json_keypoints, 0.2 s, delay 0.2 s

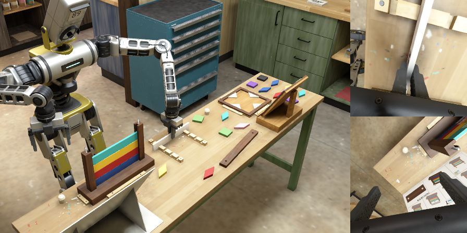R 420 -330 331, 0 0 -100, 49 87 0, 110. L 442 304 32, 0 0 -100, 100 -2 0, 8. Base. Camera 1506 -862 1225, -55 62 -56, 74 67 1
{"right": {"points": [420.3, -329.9, 450.9, 388.5, -386.8, 331.0, 451.9, -273.3, 330.8]}, "left": {"points": [442.1, 304.0, 151.6, 456.2, 303.5, 31.6, 427.8, 304.2, 31.6]}, "base": [0.0, 0.0, 0.000]}

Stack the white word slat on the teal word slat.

{"left": {"points": [441.9, 304.0, 194.5, 452.2, 303.7, 74.5, 431.8, 304.1, 74.5]}, "base": [0.1, 0.0, 0.000]}
